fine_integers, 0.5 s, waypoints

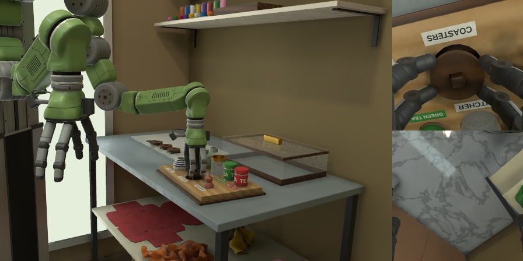R 323 -373 209, 0 0 -100, 0 100 0, 126, tips 18 -74 147, 18 74 147, -18 74 147, -18 -74 147. L 481 159 50, 1 0 -100, -40 92 0, 41, tips 19 28 146, 18 -29 146, -18 -30 146, -18 29 146. Base. Camera 706 -1048 429, -18 96 -19, 98 19 3
32298,-37323,20907,-1,-31401,-21,12610,1842,-7384,14667,1842,7366,14673,-1842,7366,14673,-1842,-7365,14673,48074,15934,4958,-6453,30634,27,4117,1897,2782,14628,1842,-2935,14610,-1842,-2954,14616,-1842,2903,14649,0,0,0

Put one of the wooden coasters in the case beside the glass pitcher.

32313,-37257,20926,4,-31402,-29,12610,1842,-7381,14668,1842,7362,14674,-1842,7362,14674,-1842,-7362,14674,48125,15991,3739,-6447,30632,19,2678,1869,1961,14422,1842,-1755,14349,-1842,-1499,14242,-1842,1580,14358,13,-20,-3
